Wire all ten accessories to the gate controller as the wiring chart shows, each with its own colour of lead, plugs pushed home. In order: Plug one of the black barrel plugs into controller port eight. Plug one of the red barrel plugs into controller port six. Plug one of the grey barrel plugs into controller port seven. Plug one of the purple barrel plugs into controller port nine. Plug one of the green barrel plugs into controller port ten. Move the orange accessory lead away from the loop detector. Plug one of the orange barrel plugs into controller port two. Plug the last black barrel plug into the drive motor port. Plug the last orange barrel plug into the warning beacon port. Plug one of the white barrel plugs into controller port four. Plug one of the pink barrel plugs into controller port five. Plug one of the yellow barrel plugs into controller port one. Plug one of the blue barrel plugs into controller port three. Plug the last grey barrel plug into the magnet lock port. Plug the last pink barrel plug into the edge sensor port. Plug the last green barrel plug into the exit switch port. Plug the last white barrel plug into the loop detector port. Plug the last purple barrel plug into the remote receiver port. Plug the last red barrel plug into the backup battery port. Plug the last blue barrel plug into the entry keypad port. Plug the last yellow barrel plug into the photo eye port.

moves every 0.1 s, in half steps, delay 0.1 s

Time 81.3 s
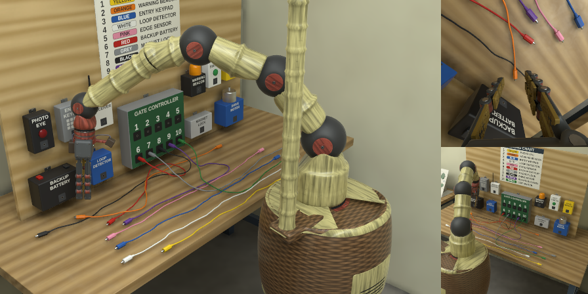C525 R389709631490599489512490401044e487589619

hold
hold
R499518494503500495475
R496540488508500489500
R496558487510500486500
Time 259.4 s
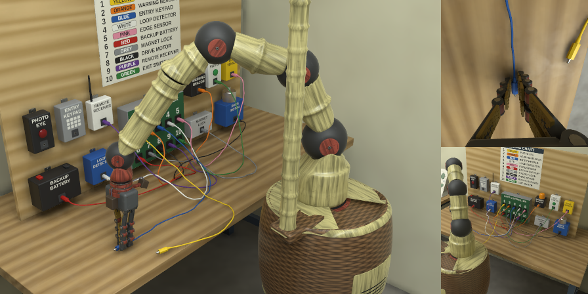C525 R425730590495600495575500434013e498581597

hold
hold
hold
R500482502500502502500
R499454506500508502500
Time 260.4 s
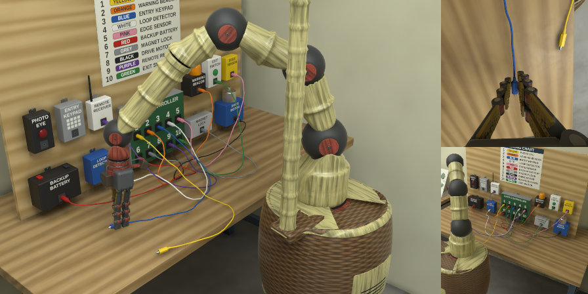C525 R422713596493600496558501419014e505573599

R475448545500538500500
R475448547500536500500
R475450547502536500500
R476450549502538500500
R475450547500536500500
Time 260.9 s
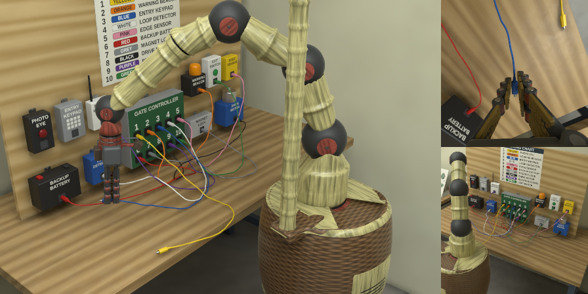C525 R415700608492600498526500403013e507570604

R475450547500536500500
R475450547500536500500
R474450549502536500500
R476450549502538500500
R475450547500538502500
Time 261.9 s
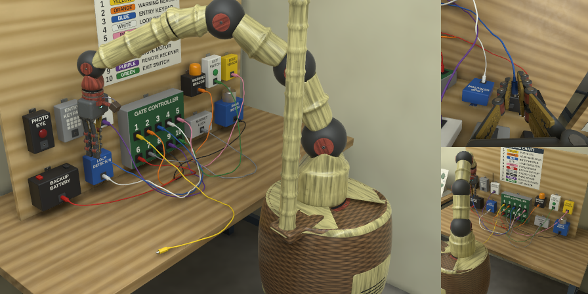C525 R400674635493600503458499409012e504569614

R468460550502534500500
R464472553500528502500
R465486548500520502500
R470498537500510502500
R481504521
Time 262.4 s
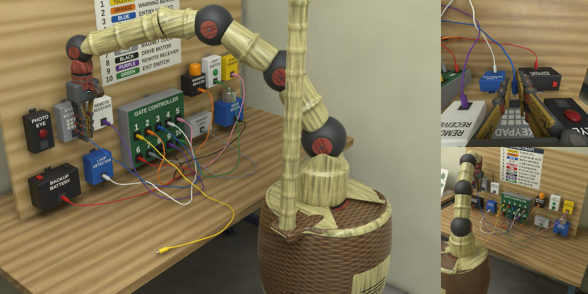C525 R391668649494600504436500423012e497575620

R493500507
hold
hold
hold
hold
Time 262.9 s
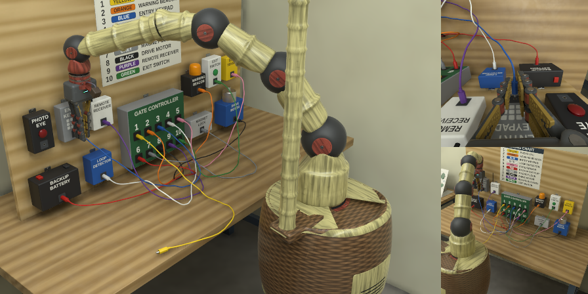C525 R389668651493600505436499423012e494578621

hold
R500496502
R497496505500502500500
R495496507
R495496507500500500500
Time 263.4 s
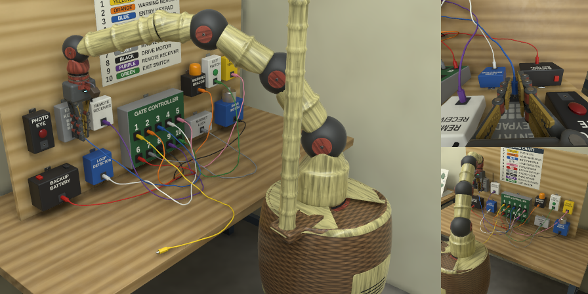C525 R388668652494600505435500424012e493579622

R497494507
R497494505
R495492507
R493490509
R491490510
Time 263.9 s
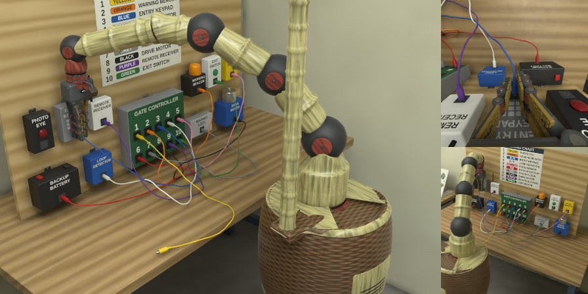C525 R387669653495600504435500424012e491581623

R490488512
R488490512
R486490514
hold
R493490509
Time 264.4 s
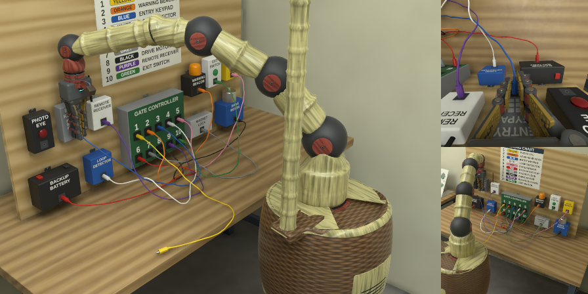C525 R385669654496600503435500424012e489584624

R497492507
R501494504
R504494501
R506494499
R506494499
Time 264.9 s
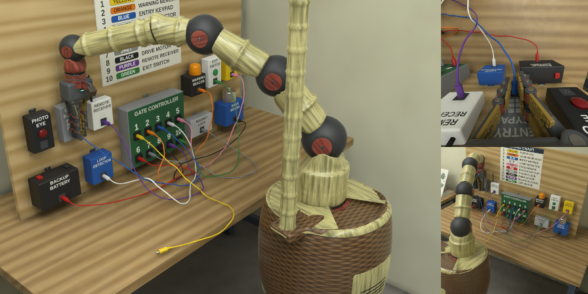C525 R385669654494600504435499424012e490583624

hold
hold
R506494499
R508494497
hold
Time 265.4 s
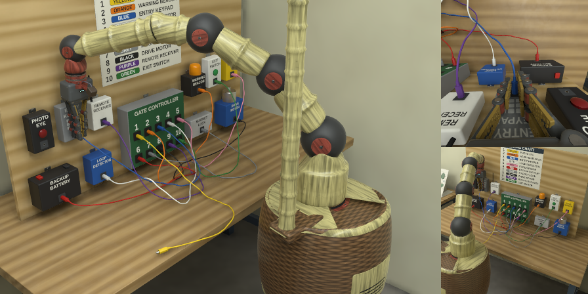C525 R385669654494600505435499424012e491582623

hold
hold
hold
R504496499
hold
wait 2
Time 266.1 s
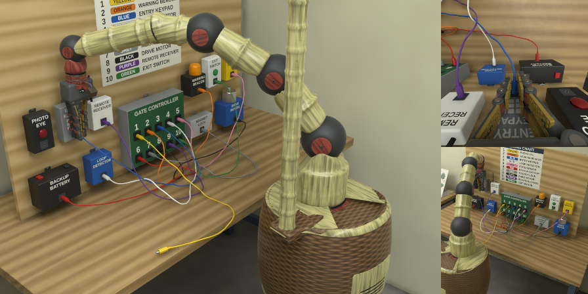C525 R385669654494600505435499424012e491581623

R504496499
hold
hold
hold
R504496499500500500511
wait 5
R506494497
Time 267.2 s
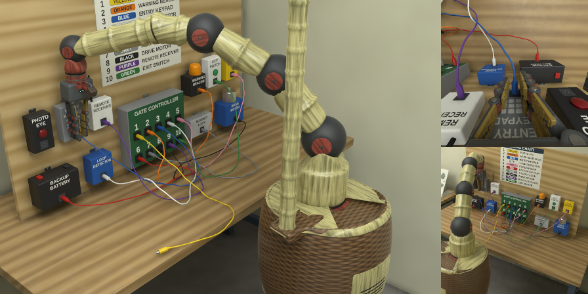C525 R386669654494600505435500424024e491582623

R520484485500496500500
R540474469500492502500
R559476452500482502500
R571488442500472500500
R571508440500466500500
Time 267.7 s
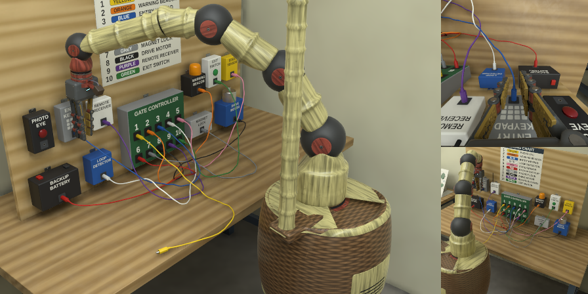C525 R393666647492600505441499419023e499573619

R567524440500466500500
R567534440500466500500
R567536440500464500500
R567534440500464500500
R567534440500464500500
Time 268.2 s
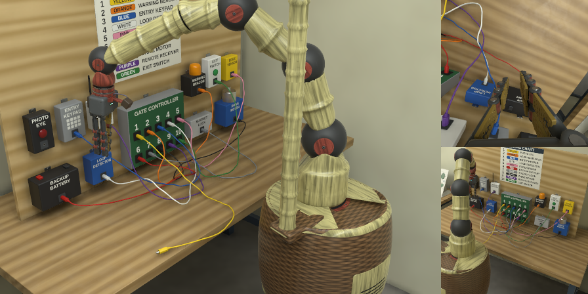C525 R410673630490599503470500405023e513563612

R568536442500464500500
R568536442498466498521
R565536441498466498500
R565536441500464500500
R567536440500464500500
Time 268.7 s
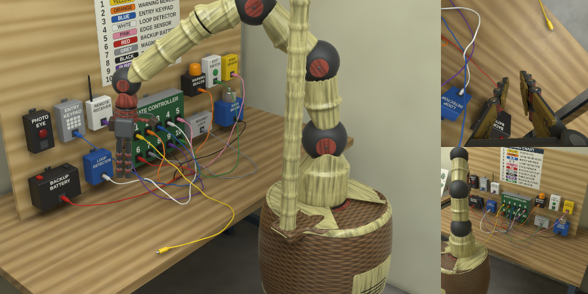C525 R428684614490599500504500400023e524558606

R568534442498466500500
R566536443498466500500
R566538443498464500500
R566538443500464500500
R564540443500466500500
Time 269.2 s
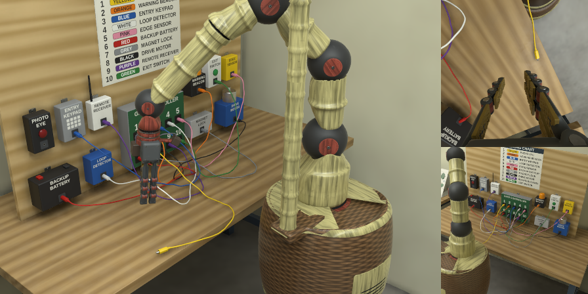C525 R445695597489599497537501407045e531557601

R557540450498474500500
R548542460498484498500
R530538475498492498500
R518532487498496500500
R507516495
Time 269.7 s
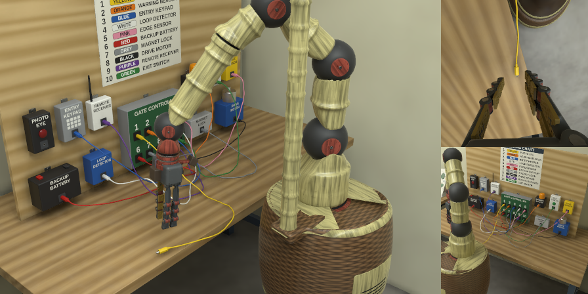C525 R458707585491599495555501417044e532558597

R506504497500500500500
hold
R502496500
R502500500500500500479
R502518500
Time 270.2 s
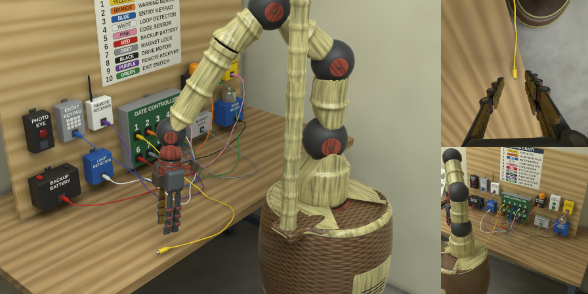C525 R459709584490599494556501417044e531559596

R504540499
R504556499
R502562500
R504556499
R504544499
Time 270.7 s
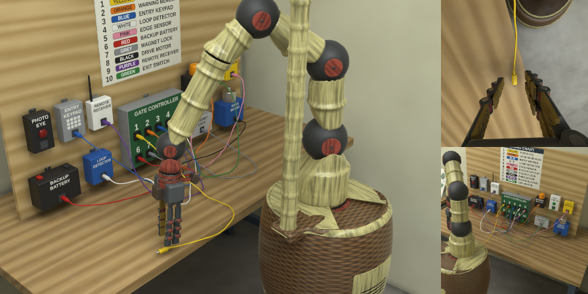C525 R458722584491599494556500417044e522565595

R504528501
R504516501
R502506500
R502500500
hold
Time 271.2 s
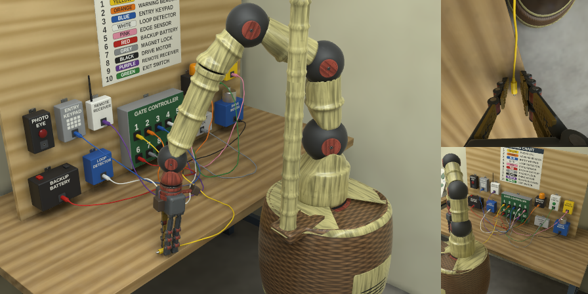C525 R459729584491599494556500417023e517570594

hold
R502500500500500502476
hold
hold
hold
hold
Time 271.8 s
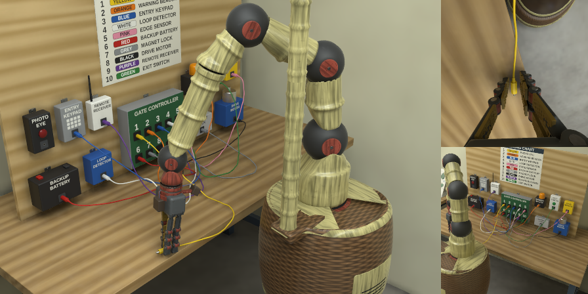C525 R459729584491599494556500417020e517570594

hold
R502498502500500500500
hold
R498484502500502500500
R495456505500504500500
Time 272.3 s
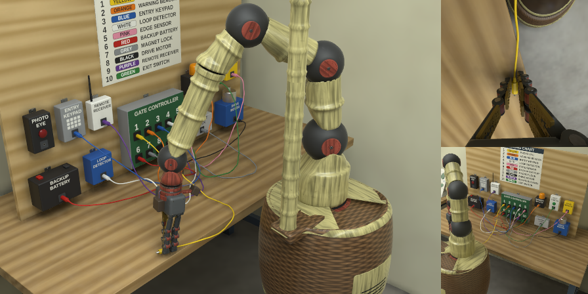C525 R459730584491599494556500417012e517570595

R482432511500512500500
R464420518500522500500
R445422525502530500500
R430428532502534500500
R422438533500536500500
